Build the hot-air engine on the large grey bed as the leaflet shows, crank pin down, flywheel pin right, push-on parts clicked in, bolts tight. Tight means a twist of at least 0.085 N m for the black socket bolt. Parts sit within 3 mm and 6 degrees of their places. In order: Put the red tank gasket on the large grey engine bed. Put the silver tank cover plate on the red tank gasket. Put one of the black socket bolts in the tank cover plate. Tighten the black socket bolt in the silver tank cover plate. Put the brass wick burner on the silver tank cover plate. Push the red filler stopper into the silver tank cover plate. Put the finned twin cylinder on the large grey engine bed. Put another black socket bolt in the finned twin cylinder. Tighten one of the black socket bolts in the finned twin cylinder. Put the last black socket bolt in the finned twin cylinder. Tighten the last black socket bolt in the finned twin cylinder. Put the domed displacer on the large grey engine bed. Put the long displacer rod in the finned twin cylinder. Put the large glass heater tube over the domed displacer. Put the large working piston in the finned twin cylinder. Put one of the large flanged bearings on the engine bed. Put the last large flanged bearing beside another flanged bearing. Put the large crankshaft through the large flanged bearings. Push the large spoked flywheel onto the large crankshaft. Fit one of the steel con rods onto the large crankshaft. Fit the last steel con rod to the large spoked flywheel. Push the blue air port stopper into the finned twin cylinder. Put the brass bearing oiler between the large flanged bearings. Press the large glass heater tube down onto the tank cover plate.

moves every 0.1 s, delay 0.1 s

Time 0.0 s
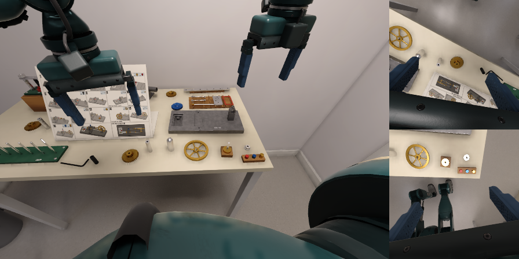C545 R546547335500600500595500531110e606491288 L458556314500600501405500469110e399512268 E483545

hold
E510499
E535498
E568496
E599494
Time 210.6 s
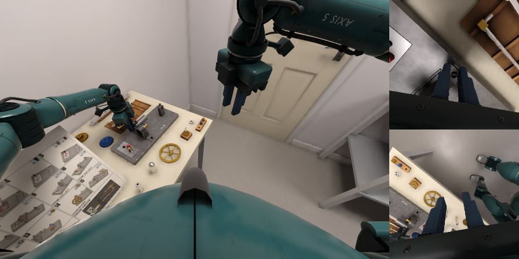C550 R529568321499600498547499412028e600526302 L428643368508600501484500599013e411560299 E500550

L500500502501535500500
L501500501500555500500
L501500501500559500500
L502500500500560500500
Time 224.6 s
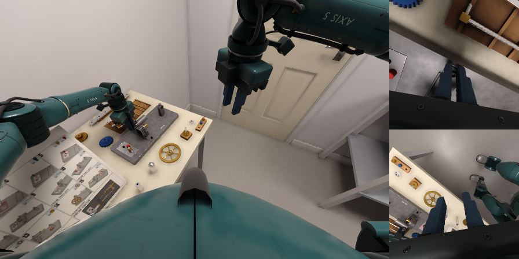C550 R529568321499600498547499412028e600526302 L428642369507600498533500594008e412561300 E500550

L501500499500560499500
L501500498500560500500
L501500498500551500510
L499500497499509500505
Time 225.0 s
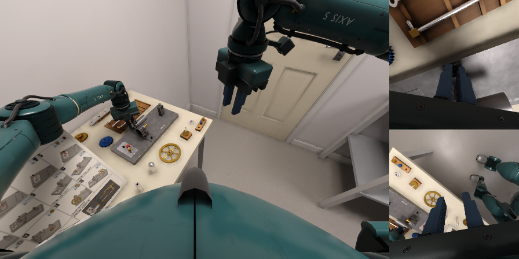C550 R529568321499600498547499412028e600526302 L429642369503600494594499534009e418562302 E500550

L498500498499465500500
L499500499499445500500
L498500499499441501500e488495494
L498500498500441501500
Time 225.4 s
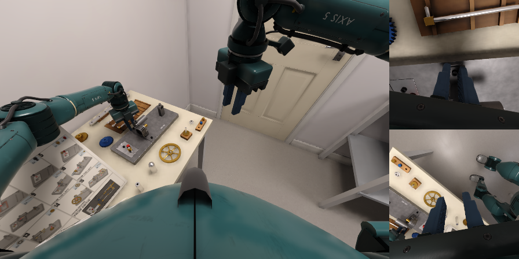C550 R529568321499600498547499412028e600526302 L428642369506600495566500575013e416562302 E500550

L498499498500441500500
L499500498499442500500
L500500498499449500486
L501500500500491500500
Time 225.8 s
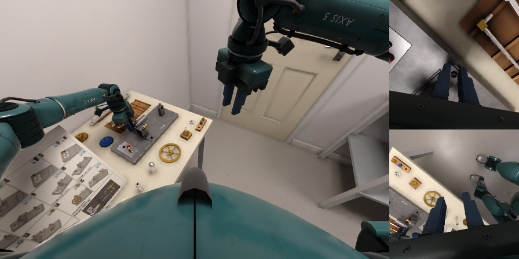C550 R529568321499600498547499412028e600526302 L428643368508600501484500599013e410560299 E500550

L500500500500536500500
L500500501500555500500
L501500501500558500500
L501500500500559500500
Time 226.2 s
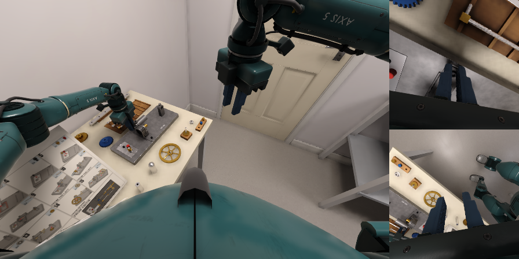C550 R529568321499600498547499412028e600526302 L428642369507600498533500595009e412561300 E500550

L501500499500560500500
L501500498500560500500
L501500498500551500510
L499500497499510500505
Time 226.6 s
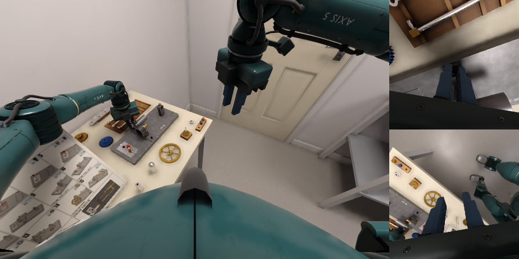C550 R529568321499600498547499412028e600526302 L429642369503600494594499534009e418561302 E500550

L497500496498465500500
L498500498499445500500
L498500499499442500500
L498500499499441500500
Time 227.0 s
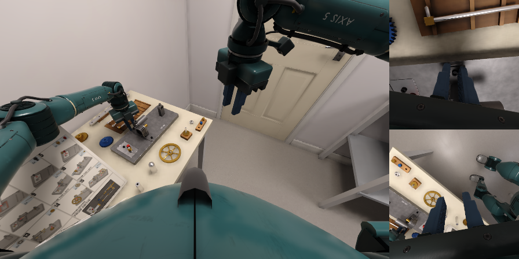C550 R529568321499600498547499412028e600526302 L428643369506600495566500575014e416562302 E500550

L498500498499441501500
L500499498499441501500e487493494
L500499498500449500486
L501500500500491500500
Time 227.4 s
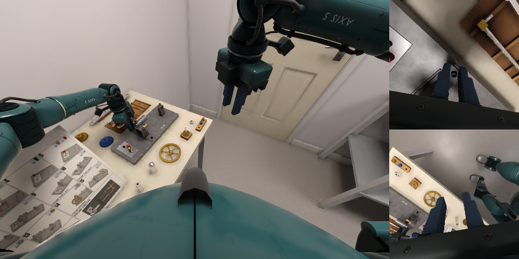C550 R529568321499600498547499412028e600526302 L428642368507600501484500599013e410560299 E500550

L500501500500535500500
L500501501500556500500
L501501501500559500500
L501501500500559500500
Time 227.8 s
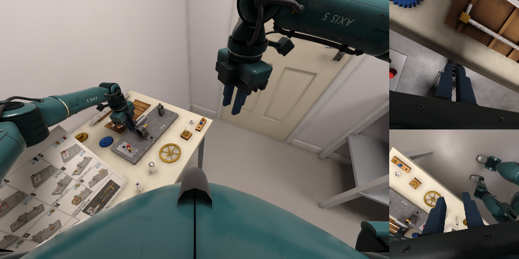C550 R529568321499600498547499412028e600526302 L428642369507600498533500594007e412560300 E500550

L501501499500559500500
L501501499500560500500
L501501498500551500510
L499501497499510500506
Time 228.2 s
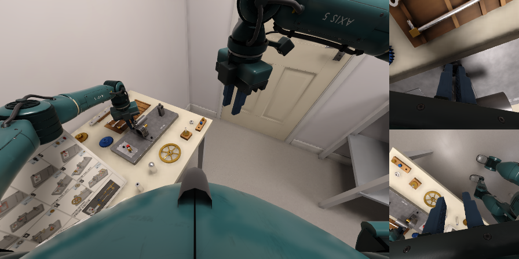C550 R529568321499600498547499412028e600526302 L429642370503600494594499535007e418561302 E500550

L498500497499466500500
L498500499499445500500
L498500499499441500500
L498500498499441501500
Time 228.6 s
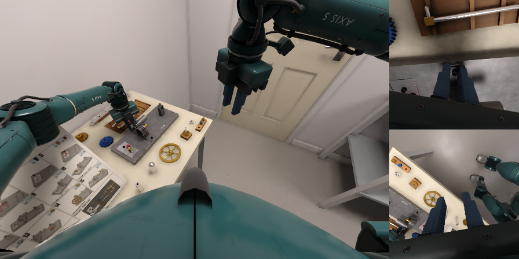C550 R529568321499600498547499412028e600526302 L428643369506600495566500575013e416561302 E500550

L499500498499441501500
L499500498500442500500
L500500498500450500486
L501500500499491500500
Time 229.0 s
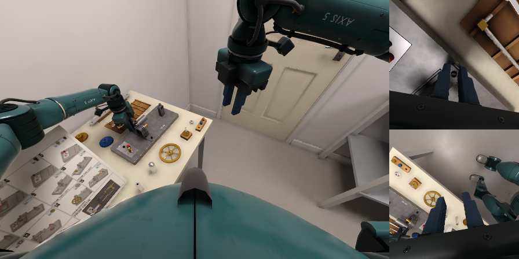C550 R529568321499600498547499412028e600526302 L427643368508600502484500599013e410561299 E500550

L501499501499536500500
L501500501500556500500
L502500501501559499500
L502500500500559499500
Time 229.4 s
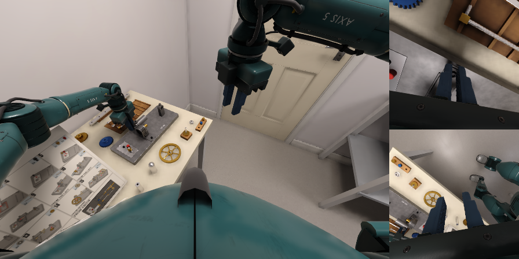C550 R529568321499600498547499412028e600526302 L428643369507600498533500594008e413561300 E500550

L502500499500560500500
L502500498500560500500
L502500497500555500500
L500500496499534500500
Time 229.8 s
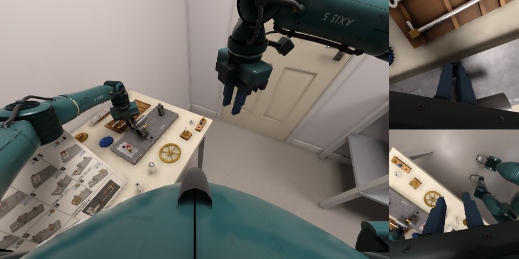C550 R529568321499600498547499412028e600526302 L429643370503600494594499533008e418562302 E500550

L499500496498512500500
hold
hold
L497500496498475500510
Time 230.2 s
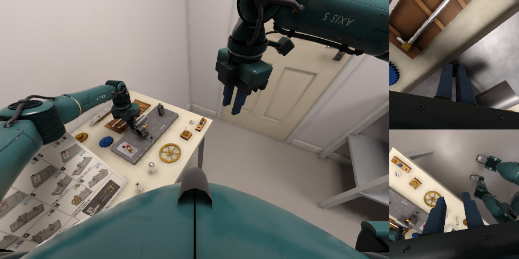C550 R529568321499600498547499412028e600526302 L429642370502600494599499514007e419562303 E500550

L497500495498450500506
L497500495498442501500e489496496
L498500498499442500500
L497500499499441500500
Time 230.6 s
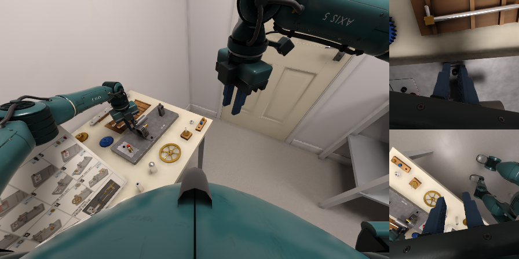C550 R529568321499600498547499412028e600526302 L428642369506600496566499575014e416561302 E500550

L498500498499441500500
L500500498499442501500
L501499498499449500486
L500500500499487500500
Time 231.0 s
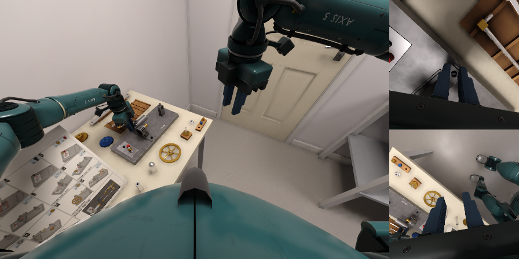C550 R529568321499600498547499412028e600526302 L428642368507600501484500599013e410560299 E500550

L499500501500526500500
L500500501500545500500
L501500501500549500500
L502500500500549500500
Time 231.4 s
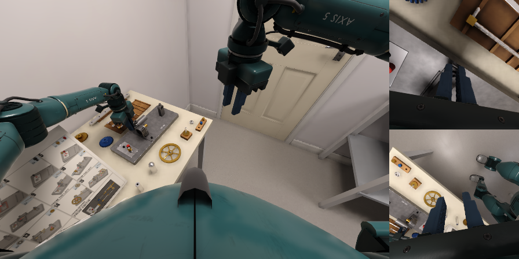C550 R529568321499600498547499412028e600526302 L428642368507600499521500598007e412560299 E500550

L502500499500545499500
L501500498500528499500
L501500497499510500500
L500500497499503500500
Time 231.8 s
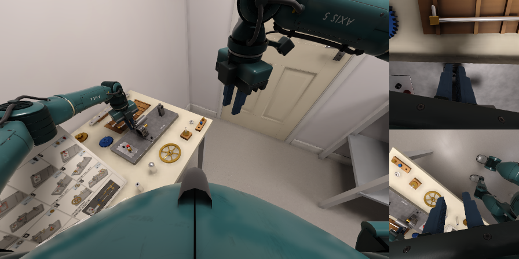C550 R529568321499600498547499412028e600526302 L428642369506600496566499575007e415561301 E500550

hold
hold
L501500497499520500500
L501500497499536500500
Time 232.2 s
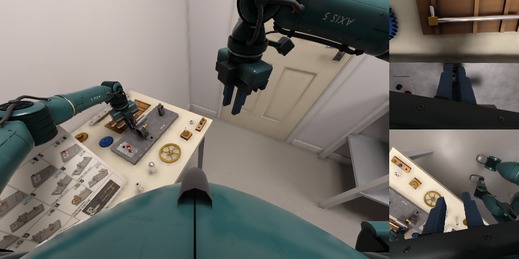C550 R529568321499600498547499412028e600526302 L428642369506600496570499571007e416561301 E500550

L501500497499526500500
hold
hold
hold
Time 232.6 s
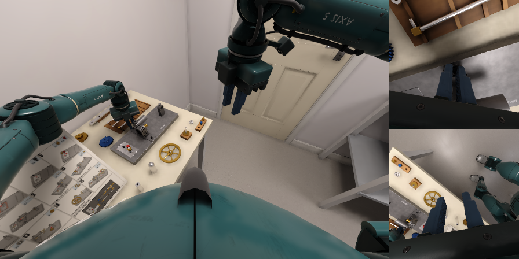C550 R529568321499600498547499412028e600526302 L428642370504600495588499547007e418561302 E500550

L500500496499520500500
L500500496499536500500
L500500496499526500500
hold
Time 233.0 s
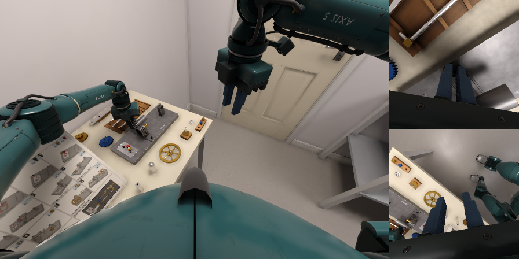C550 R529568321499600498547499412028e600526302 L429642370502600494598499518007e419561302 E500550

L498500496498502501500
hold
hold
L497500495498476500510
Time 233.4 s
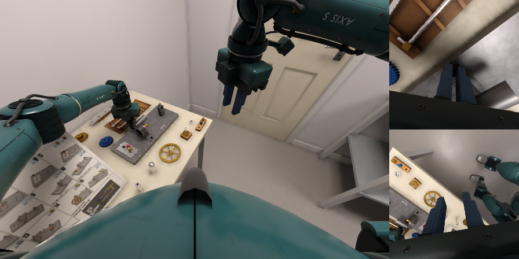C550 R529568321499600498547499412028e600526302 L429642370502600494599499514007e419561303 E500550

L497500495498451500506
L497500497499442500500
L499500499499441500500
L498500498499441500500
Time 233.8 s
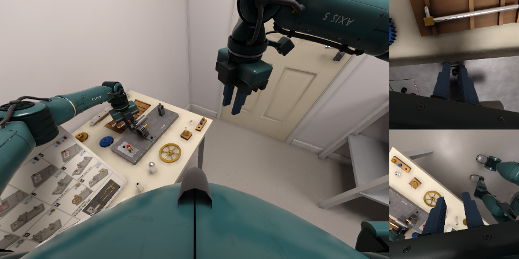C550 R529568321499600498547499412028e600526302 L428642369506600496566499575014e416561302 E500550

L499500498499441501500
L499500498499441500500e489494497
L500500498499449500486
L500500499499487500500
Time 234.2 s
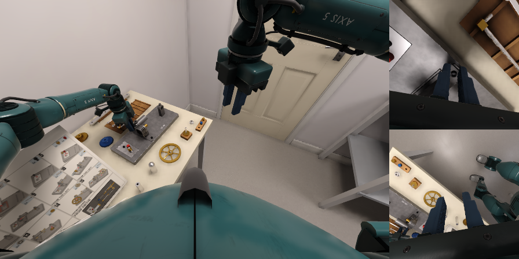C550 R529568321499600498547499412028e600526302 L427643368508600502484500599010e410560299 E500550

L501500500500527500500
L501500501500545500500
L501500501500548499500
L502500500500548499500
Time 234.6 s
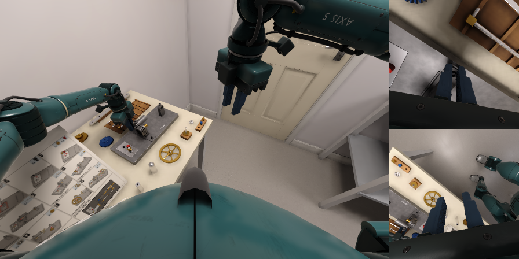C550 R529568321499600498547499412028e600526302 L428642368507600499521500598008e412560300 E500550

L502500499500545500500
L501500498500529500500
hold
hold
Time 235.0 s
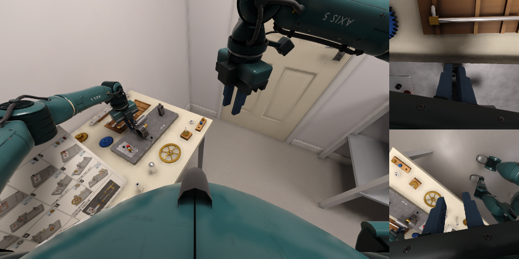C550 R529568321499600498547499412028e600526302 L428642369506600496566499575008e416561301 E500550

hold
L501500497499520500500
L501500497499536500500
L500500497499526500500
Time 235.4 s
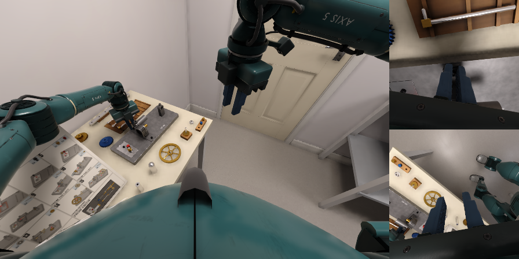C550 R529568321499600498547499412028e600526302 L428642369505600495580499560008e417561302 E500550

L499500497
L499500497499502500500
hold
L499500497499503500500
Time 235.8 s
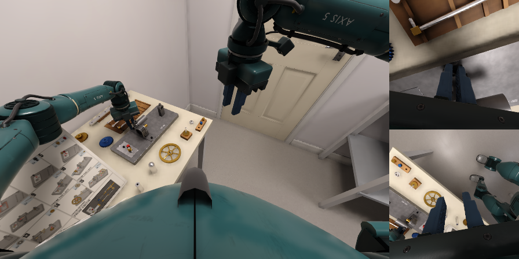C550 R529568321499600498547499412028e600526302 L429642369504600495588499547007e418561302 E500550

L499500497499519500500
L500500497499534501500
L499500497499525501500
L498500497499510500500
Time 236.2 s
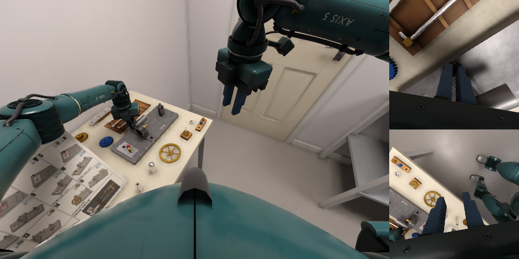C550 R529568321499600498547499412028e600526302 L429642369502600494598499517007e419561303 E500550

L498500497
hold
L498500497499496501510
L497500497499475501506
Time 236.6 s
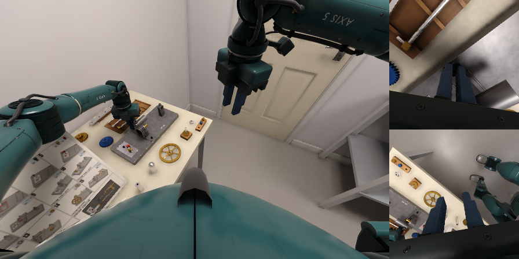C550 R529568321499600498547499412028e600526302 L429642370502600494599499515007e419561303 E500550

L497500497499453500500
L498500498499443500500
L498500498499442500500
L498500499499441500500
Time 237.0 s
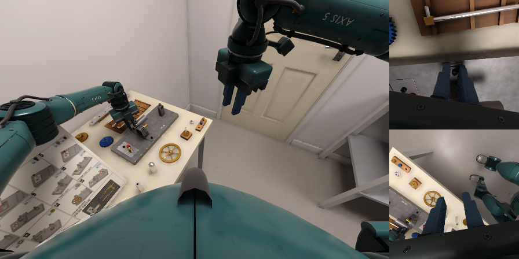C550 R529568321499600498547499412028e600526302 L428643369506600495566500575013e416561302 E500550

L498500498499442500500
L500500498499442500500
L500500498499449500486
L500499500500486500500
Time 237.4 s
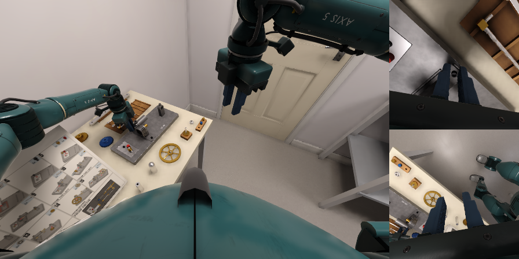C550 R529568321499600498547499412028e600526302 L428643368508600501484500599013e410560299 E500550

L500500500500527500500
L500500501500545500500
L500500501500548500500
L500500500500549500500
